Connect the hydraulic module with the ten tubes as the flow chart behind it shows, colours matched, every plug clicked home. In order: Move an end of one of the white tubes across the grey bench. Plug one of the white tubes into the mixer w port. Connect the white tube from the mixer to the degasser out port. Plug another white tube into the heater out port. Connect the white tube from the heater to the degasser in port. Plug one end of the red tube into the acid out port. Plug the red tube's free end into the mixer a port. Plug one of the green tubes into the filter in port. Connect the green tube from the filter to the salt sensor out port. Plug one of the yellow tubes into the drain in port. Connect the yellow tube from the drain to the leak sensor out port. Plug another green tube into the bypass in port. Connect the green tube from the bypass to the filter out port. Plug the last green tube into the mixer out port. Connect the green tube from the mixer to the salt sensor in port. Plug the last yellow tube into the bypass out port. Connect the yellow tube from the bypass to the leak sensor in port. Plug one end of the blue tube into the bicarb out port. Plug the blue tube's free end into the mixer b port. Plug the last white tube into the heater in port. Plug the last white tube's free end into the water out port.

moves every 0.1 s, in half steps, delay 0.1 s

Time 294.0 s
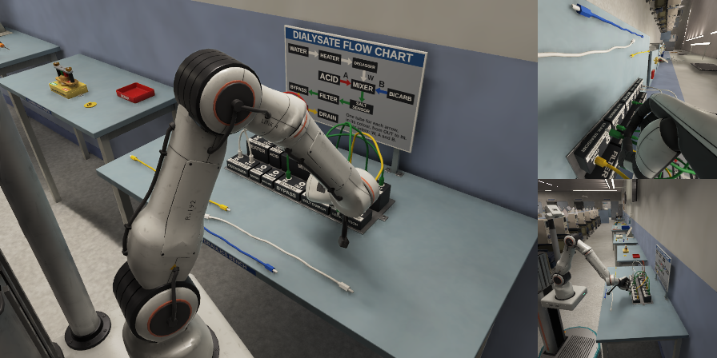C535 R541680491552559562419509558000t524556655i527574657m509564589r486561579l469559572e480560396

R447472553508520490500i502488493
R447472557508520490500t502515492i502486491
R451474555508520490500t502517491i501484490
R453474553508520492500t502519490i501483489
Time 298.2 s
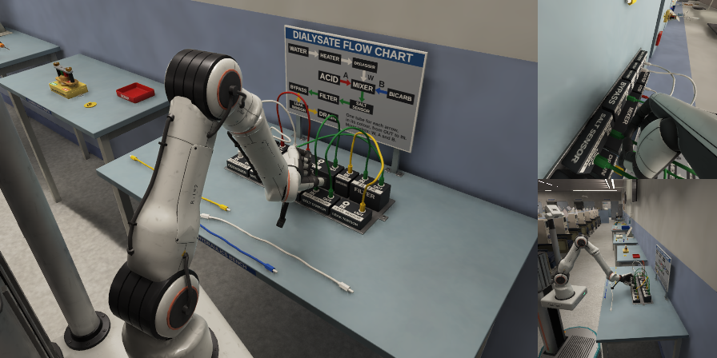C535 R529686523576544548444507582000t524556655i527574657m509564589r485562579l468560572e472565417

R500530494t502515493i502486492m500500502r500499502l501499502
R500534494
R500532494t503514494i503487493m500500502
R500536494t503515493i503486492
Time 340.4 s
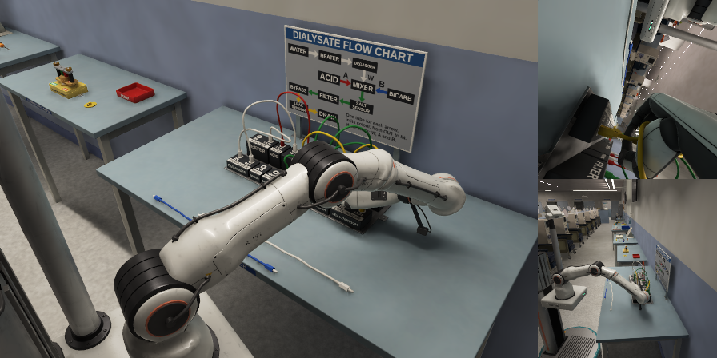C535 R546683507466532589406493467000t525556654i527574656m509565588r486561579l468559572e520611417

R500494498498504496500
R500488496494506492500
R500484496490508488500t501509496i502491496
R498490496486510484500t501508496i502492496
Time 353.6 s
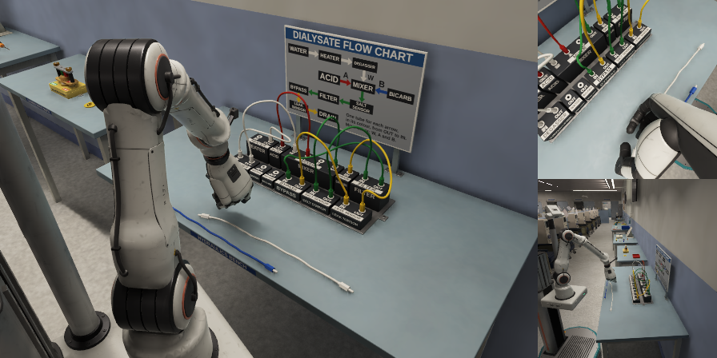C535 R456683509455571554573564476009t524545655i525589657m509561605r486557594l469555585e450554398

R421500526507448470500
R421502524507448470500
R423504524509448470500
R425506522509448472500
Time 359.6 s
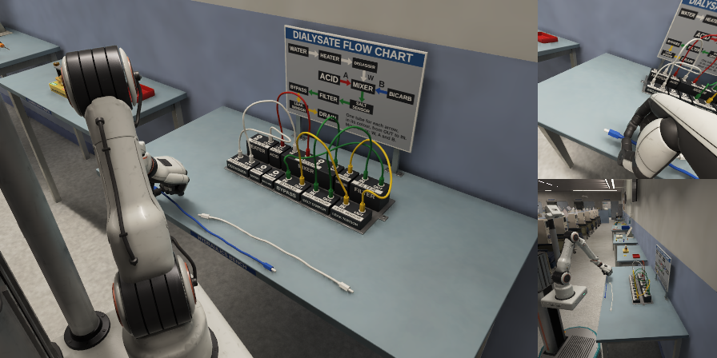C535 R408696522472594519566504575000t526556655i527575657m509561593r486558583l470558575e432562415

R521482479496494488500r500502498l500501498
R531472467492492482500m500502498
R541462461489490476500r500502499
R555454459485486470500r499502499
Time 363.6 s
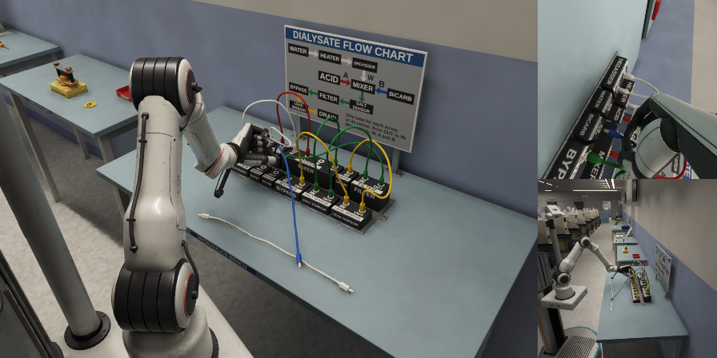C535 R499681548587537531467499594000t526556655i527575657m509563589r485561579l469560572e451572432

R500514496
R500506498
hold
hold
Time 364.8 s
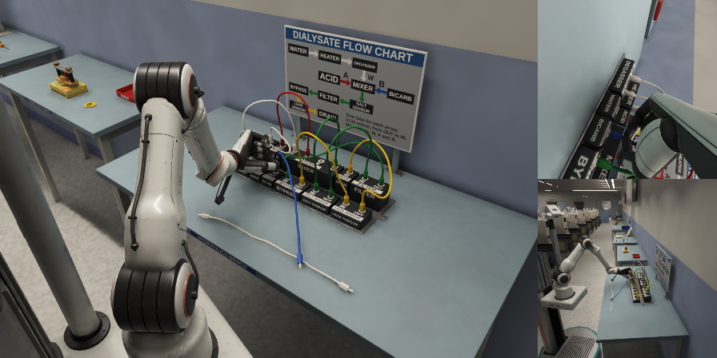C535 R498686549588537531467498594000t525556655i527575657m509563589r485561579l469560572e451576436

R502536494
R500534494498498498500
R500534494
R500534494
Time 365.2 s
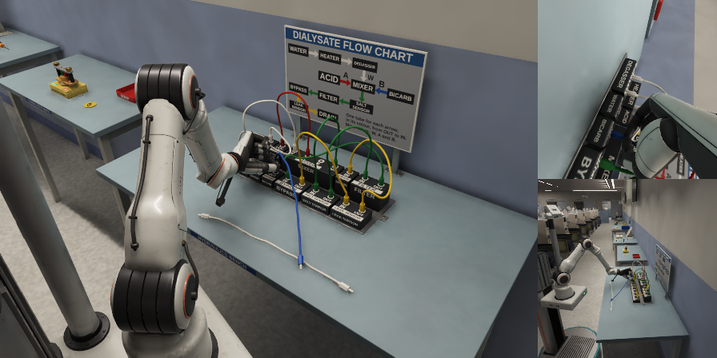C535 R499687549588536532467497594000t525556655i527575657m509563589r485561579l469560572e451577437

hold
hold
R500510494
R500490494
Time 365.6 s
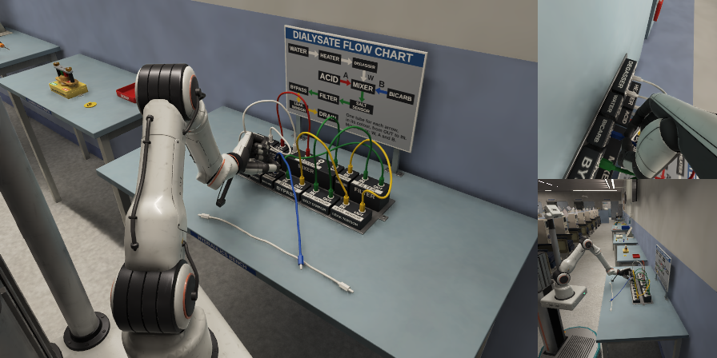C535 R499687549587536532467497594000t525556655i527575657m509563589r485561579l469560572e451577437

R500490496
R500494498
Rt502518490i503483490m500501500
Rt501514493i502487493m500501499r500501499l500500499
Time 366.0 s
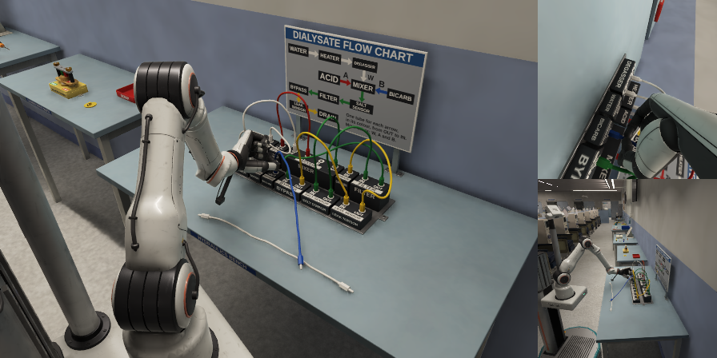C535 R499686548587537532466499594000t525556656i527575657m509563589r485561579l469560572e451575436

Rt500510495i501491495
Rt501512494i502489494
Rt501512493m500500501l500500501
Rt500505495i501497496m500497504r500500504l501498505
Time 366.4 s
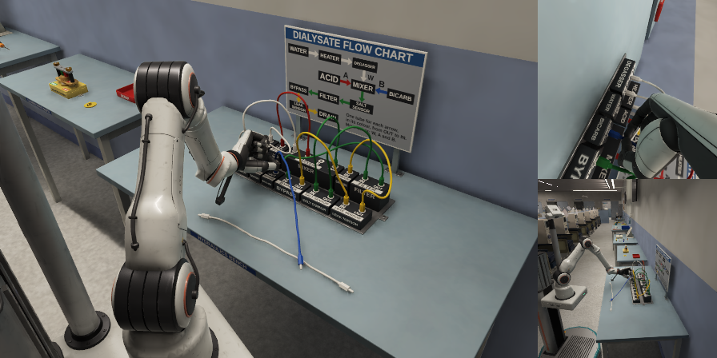C535 R499686548588536532467499594000t525555656i526575657m509564588r486561579l468560571e451575436

Rt500495498i499508499m500498511r501495507l502497509
Rt499490499i498513500r500498509l501498507
Rt499489500i498513500m500500507r500498506
Ri499507500m499500503r500499506l500500502
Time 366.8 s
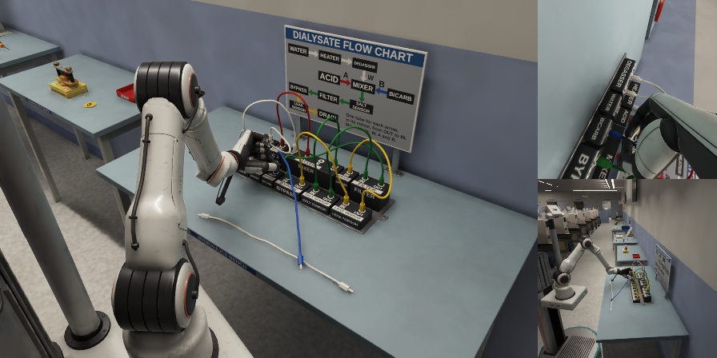C535 R499686548588536532467499594000t525551654i526582656m509562598r486558586l469557579e451575436

Rt500498500m499500503r500499506l501500502
Rm500500503r500500505l501500502
Rm500500503r500500503l501500502
Ri500499500m500500503
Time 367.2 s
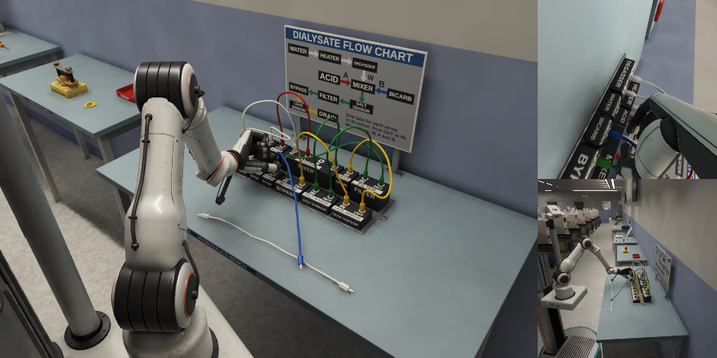C535 R499686548588536532467499594010t524544654i525589656m509562602r486557593l469557582e451575436

Rm500500503l500499502
hold
hold
R488494492l501499501
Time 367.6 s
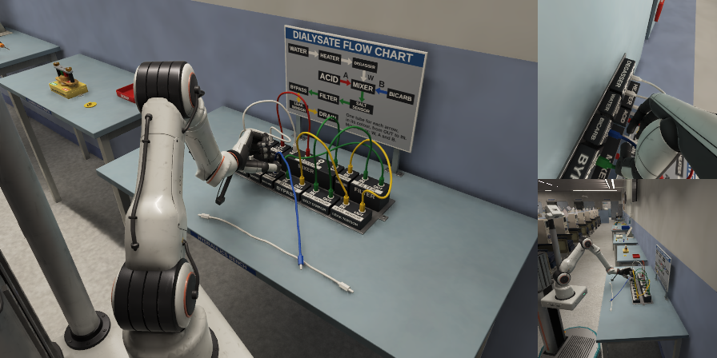C535 R499686548588536532467499594009t524545654i525589656m509561605r486557594l469556584e451575436

R474490487
R462478481
R463468475
R483460478502502500500
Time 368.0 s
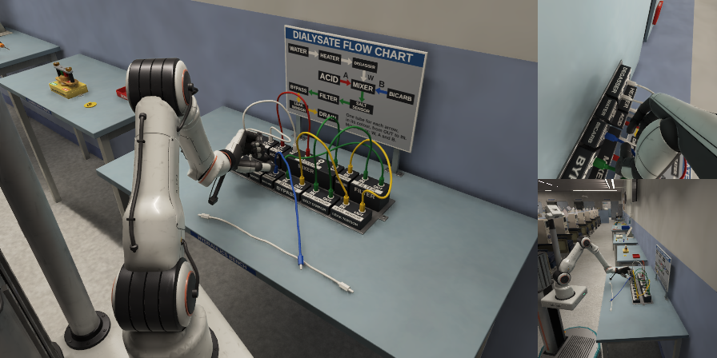C535 R493683546588536532466499594009t524545654i525589656m509561605r486557594l470555585e449573433

R507464476504506500500
R517484452516520502500
R512500422530534503500
R505498400536540499500
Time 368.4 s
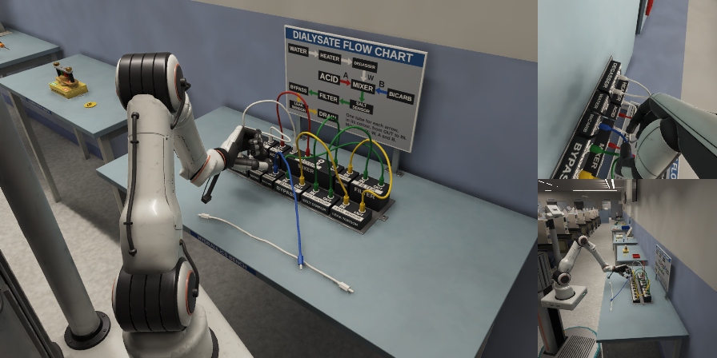C535 R494678537590536526476490596009t524545654i525589656m509561605r486557594l470555585e447569428

R507482388538544497500
R519474388538548495500
R531474395536550495500
R541476401536550493500
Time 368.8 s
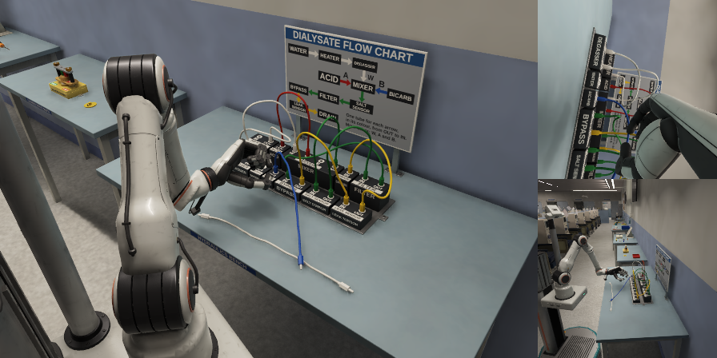C535 R497674513595531506506462592009t524545654i525589656m509561605r486557594l470555585e441570429

R546478405536550493500
R548480407536550493500
R550478409536550493500
R550478407538548495500
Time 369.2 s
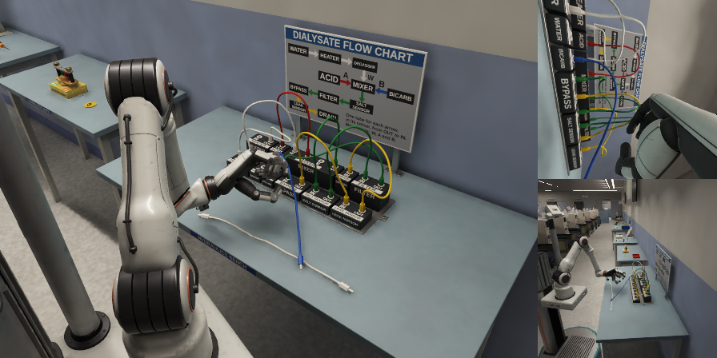C535 R506669491594530482534438571009t524545654i525589656m509561605r486557594l470555585e440573432

R549476403538548495500
R547474401538548495500
R547472399538550493500
R547472397536550493500
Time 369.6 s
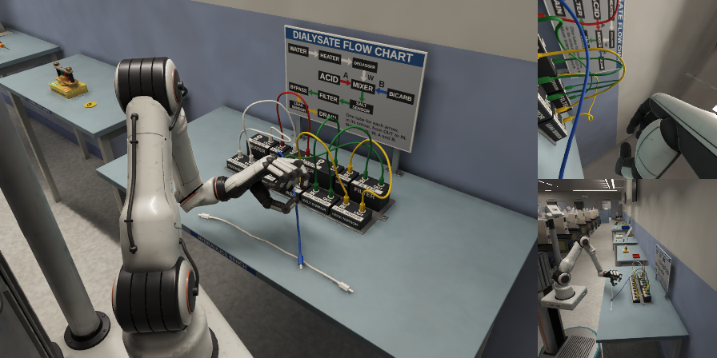C535 R516664469584537460551421535009t524545654i525589656m509561605r486557594l470555585e445572432

R545472397536548495500
R545474397536548493500
R543478403534548493500
R536484423528540495500
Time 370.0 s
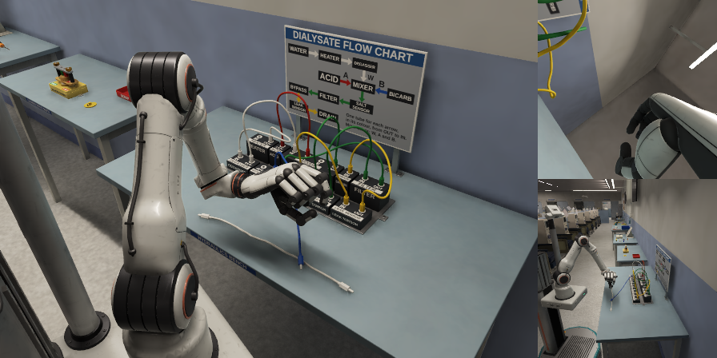C535 R525659447569548445553415493009t524545654i525589656m509561605r486557594l470555585e453568427

R525488443520530495500
R513492470510516496500
hold
hold
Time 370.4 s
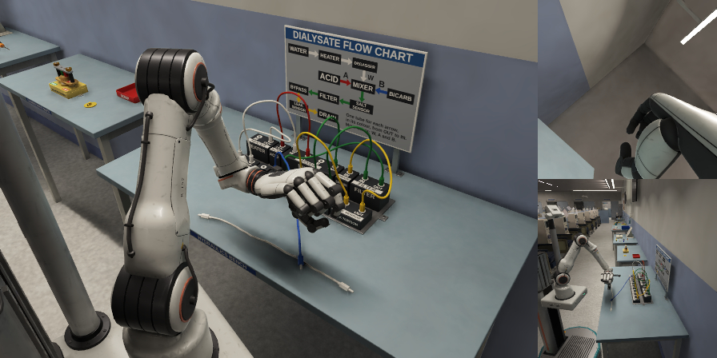C535 R529658437560554441548417473009t524545654i525589656m509561605r486557594l470555585e458566422

hold
R502500496
hold
B500502500
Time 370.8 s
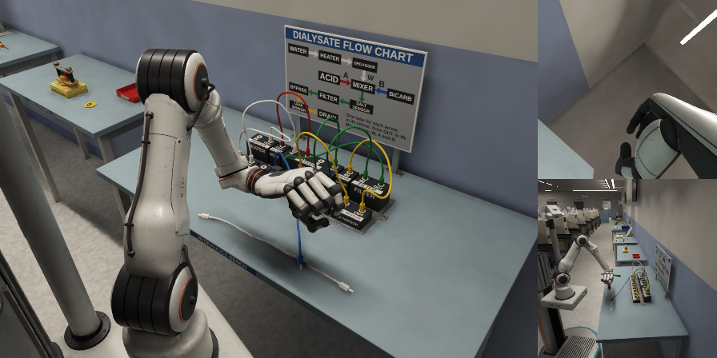C535 R529658437560553440548416473009t524545654i525589656m509561605r486557594l470555585e458566423

B499507500
B499515500
B498524500
B497533501
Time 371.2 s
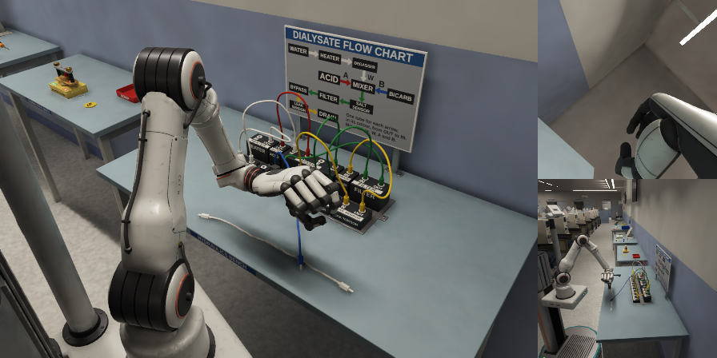C535 R527658440560554440548416473009t524545654i525589656m509561605r486557594l470555585e456566425

B496540501
B496546501
B496551501
B495557501
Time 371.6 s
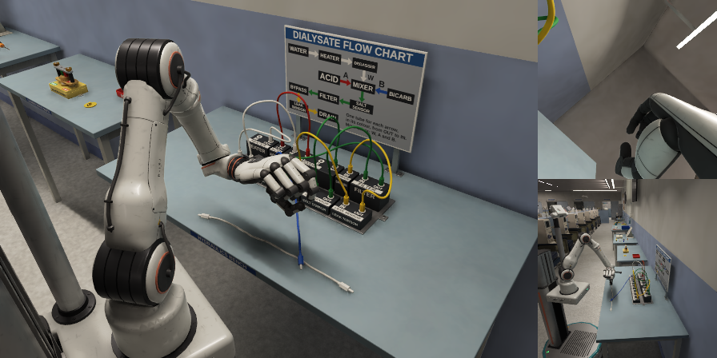C535 R515658454560554441548416473009t524545654i525589656m509561605r486557594l470555585e445566438

B494562501
B494565501
B494567501
B494569501
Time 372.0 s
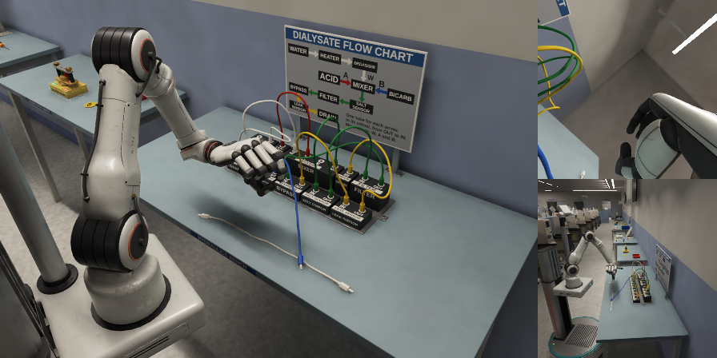C535 R497658476560553441548416473009t524545654i525589656m509561605r486557594l470555585e428566459

B494571501
B494570501
B494568501
B494566501
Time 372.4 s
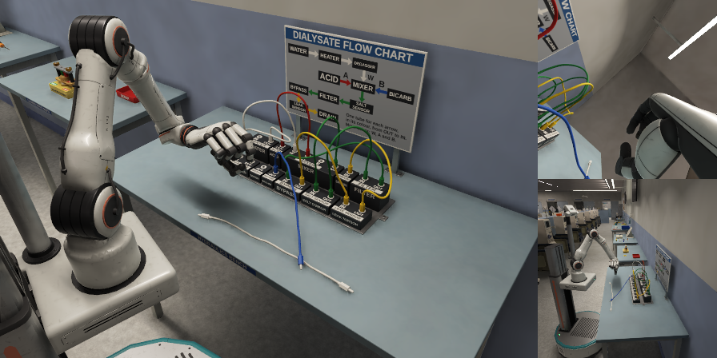C535 R476658500560553441548416474009t524545654i525589656m509561605r486557594l470555585e408566482

B494564501
B494559501
B495553501
B496548501
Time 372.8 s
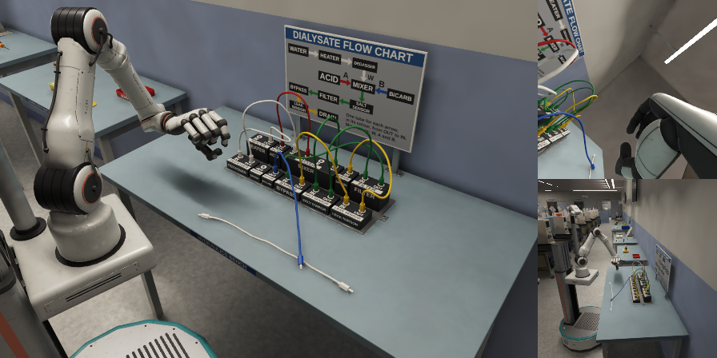C535 R458658520561553441548416474009t524545654i525589656m509561605r486557594l470555585e390566503

B497541501
B497534501
B497527501
R500498496 B498519500
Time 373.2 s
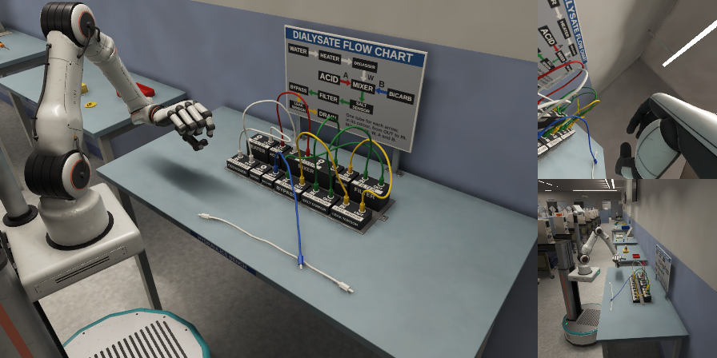C535 R447658534561553441548416474009t524545654i525589656m509561605r486557594l470555585e377566518

B499511500
hold
hold
hold
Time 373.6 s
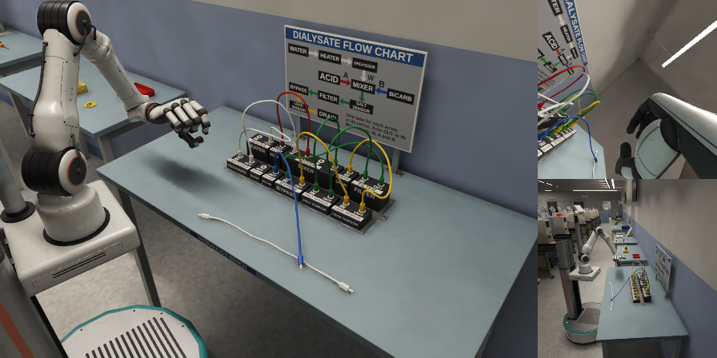C535 R444658537561553441548416474009t524545654i525589656m509561605r486557594l470555585e374566522

hold
hold
hold
hold
R513496478508510498500
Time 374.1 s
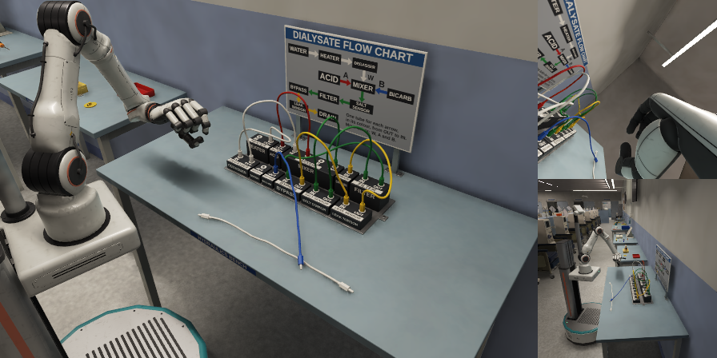C535 R444658537561553441548416474009t524545654i525589656m509561605r486557594l470555585e374566522

R527494457516522496500
R544492435526534495500
R552490419534544493500
R558490411536548493500
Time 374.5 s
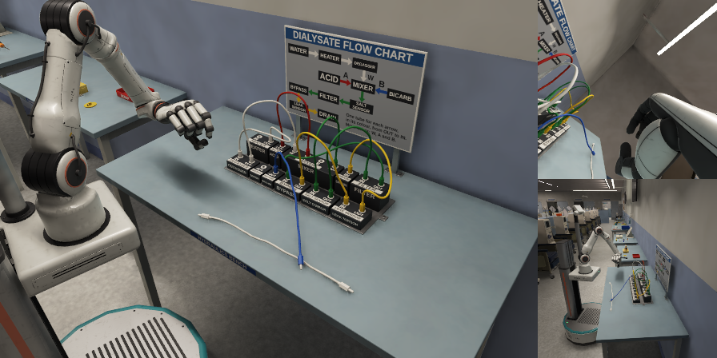C535 R449657529553559439541419458009t524545654i525589656m509561605r486557594l470555585e378564518

R560492414534550493500
R562496416534550493500
R568502416534550493500
R574512418532550493500
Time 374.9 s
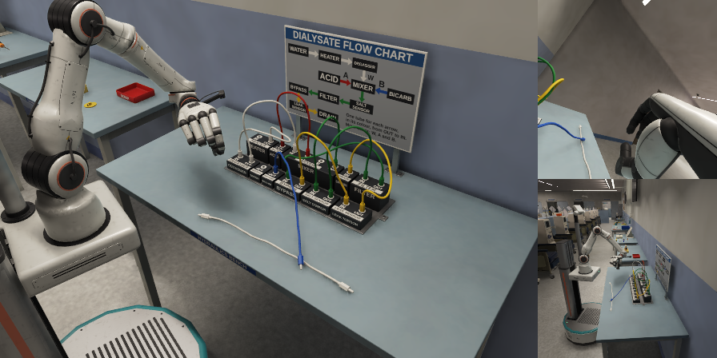C535 R461657510534573441515434427009t524545654i525589656m509561605r486557594l470555585e388562509

R576522422532552493500
R580528422530552493500
R582534420530550493500
R584540420530550493500
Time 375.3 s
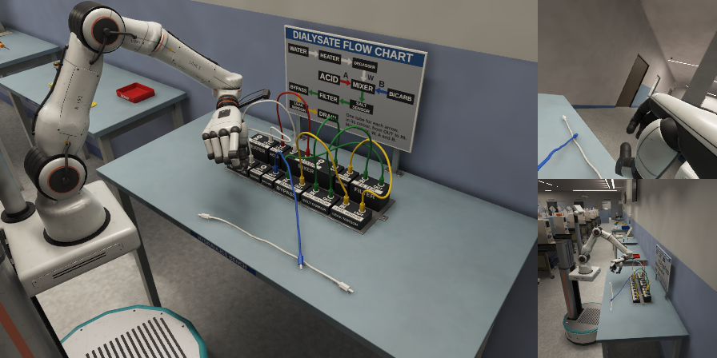C535 R477662494516585450480453414009t524545654i525589656m509561605r486557594l470555585e402565503

R584542420532552493500
R582544422532550491500
R580548420532550491500
R578554422532548491500
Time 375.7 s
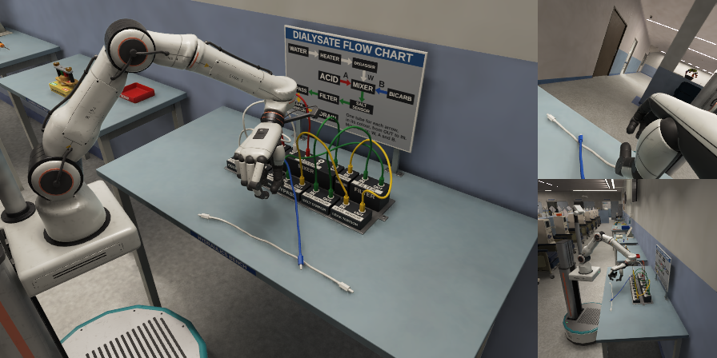C535 R495672478504594467444475421009t524545654i525589656m509561605r486557594l470555585e420575495

R574558426530548491500
R560560438528542491500
R543560453522532491500
R523550477514518492500
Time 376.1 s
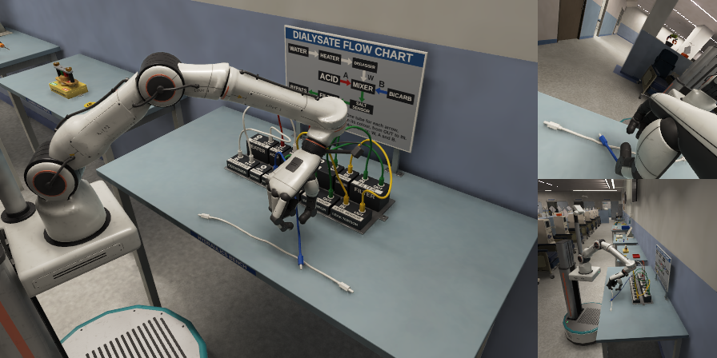C535 R510685463501599488418494443009t524545654i525589656m509561605r486557594l470555585e437591482

R506538494506506496500
R498518504
hold
hold
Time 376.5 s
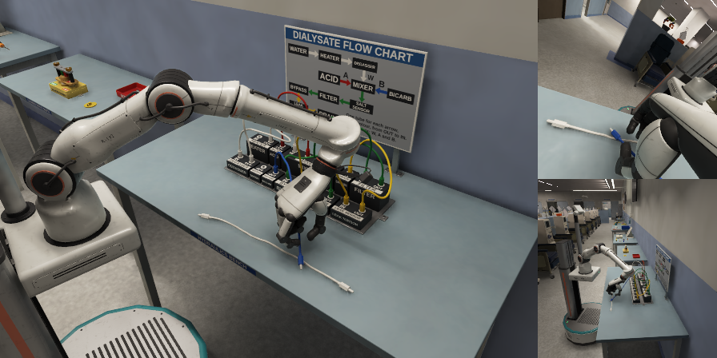C535 R514694460502600494413499451009t524545654i525589656m509561605r486557594l470555585e441597478

hold
hold
R498498502
R496498504
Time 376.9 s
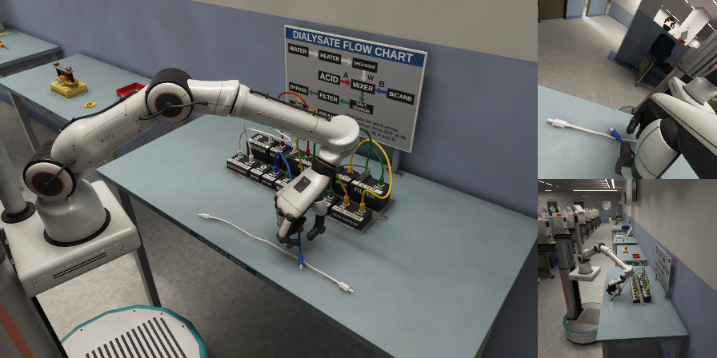C535 R514694460503600494413499450009t524545654i525589656m509561605r486557594l470555585e441596479

hold
hold
hold
R494508502
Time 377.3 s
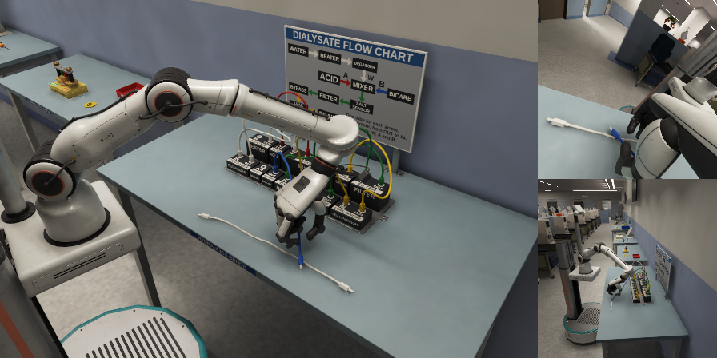C535 R513694461503600494413499450009t524545654i525589656m509561605r486557594l470555585e441596479

R490518504502500498500
R488526506
R490526506
R492524506
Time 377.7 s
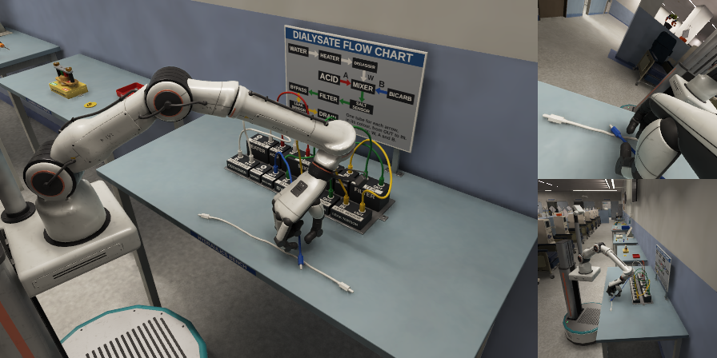C535 R512698461503600495413501450009t524545654i525589656m509561605r486557594l470555585e441596479

R494520504
R496514504
R496508502
hold
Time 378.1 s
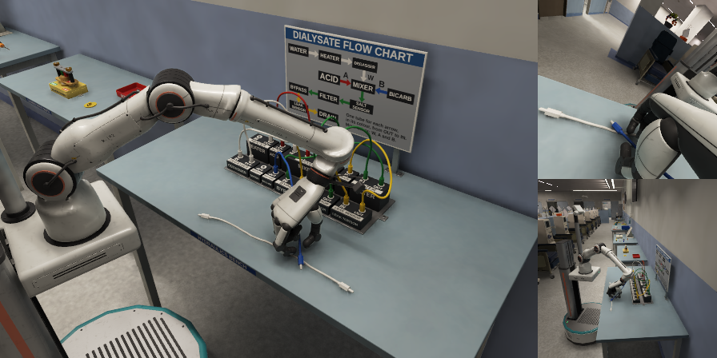C535 R511703462503600495413500450009t524545654i525589656m509561605r486557594l470555585e441597479

hold
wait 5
R498498498t500505500i500495500
R500496496
hold
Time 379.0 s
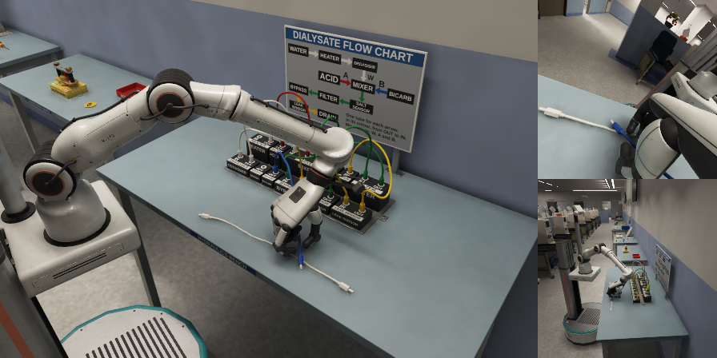C535 R511703462503600495413501450008t524545654i525588656m509561605r486557594l470555585e441597479

R498498498t500502500i500495500
Rt500502500i500495500
Rt500502500i501495500
Rt500503500i501495500
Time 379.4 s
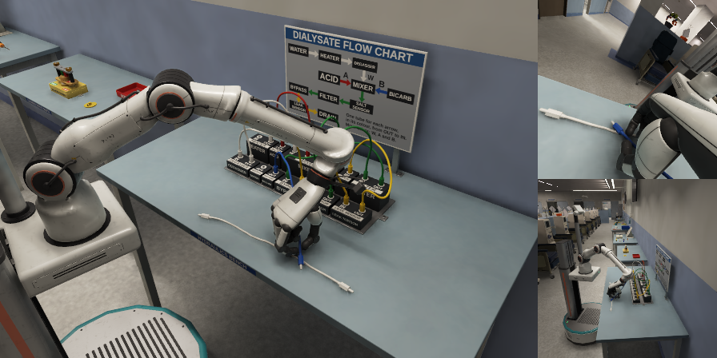C535 R511703462503600495413500450000t524550654i526582657m509561605r486557594l470555585e441597479

Rt500504500i501495500
Rt500504500i500494500
R498496500t500504500i500494499
R498490500t501505499i501494498
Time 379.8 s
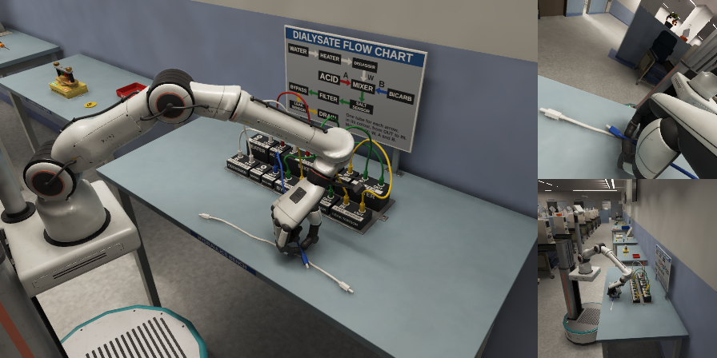C535 R511703462503600495413500450000t524553655i526578658m509561605r486557594l470555585e441597479

R498482500t501501499i501497498r500500499
R498470500t502508496i502491495m500500498r500500497l500501498
R498460500t503515492i503484490m500500495r500500496l501500496
R498454500t503520490i504480488r500500496l501501496
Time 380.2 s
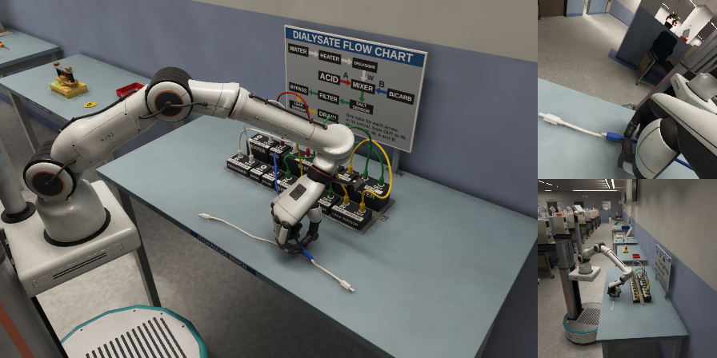C535 R511699462503600495413501450000t524553655i527576658m509561605r486557593l470555584e440596479

R498460500m500500495r500500496l501501496
R498476500m500500495r500500496l501501496
Rr500500496
R498498500m500500496r500501496l500501497
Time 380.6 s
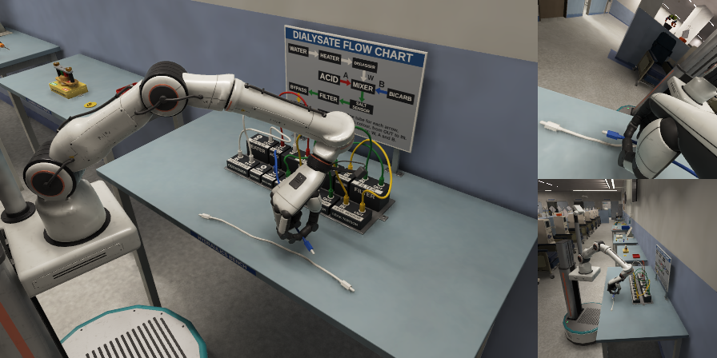C535 R511692462504600495413501450000t524555654i527573656m509562598r486557588l470557579e439592479

Rm500500496r499501496l500501497
R498496502500498500500m500500496r499501496l500501497
R496482510498490504500m500501496r499501496l500501497
R495466520496480508500
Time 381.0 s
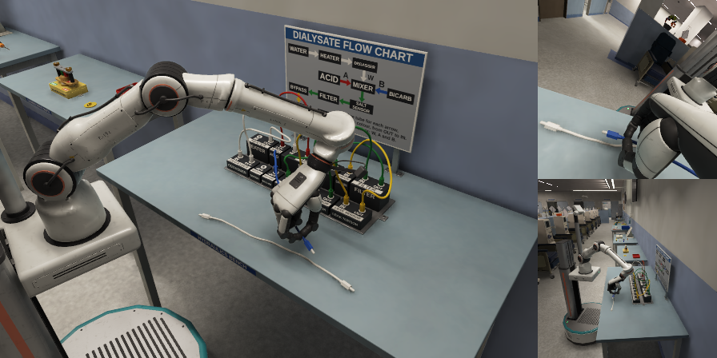C535 R511692462503600495414501450000t524555654i527573656m510562593r486557583l470558575e439592479

R493446532494470514500m500502498r500502498l500501498
R493432540492460518500m500501498
R493420548489452522500r500502499
R493412554487448524500r499502499
